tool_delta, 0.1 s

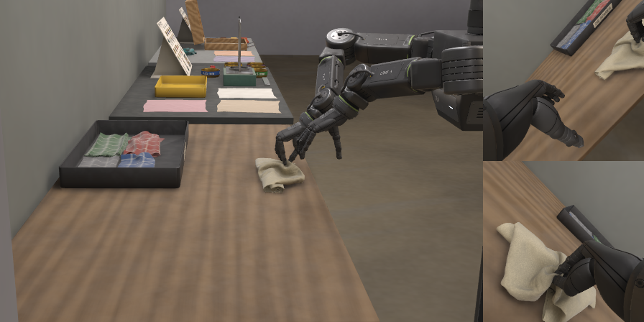R 128 524 1848, -14 99 -1, -99 -14 -7, 0, tips 16 27 103, 18 38 104, 4 32 102, -10 38 100, -23 40 92. L 196 427 1575, 1 100 0, 99 -1 -11, 75, tips 13 4 105, 18 -83 106, 3 -83 105, -11 -83 102, -23 -83 89. Base. Camera 570, 0 27 96, 100 -1 0

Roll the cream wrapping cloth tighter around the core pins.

R500488510t500521491i497485492m500498498l500500500 L500500500500500500499t500500500i500500500m500500500r500500500l500499500 B500500500
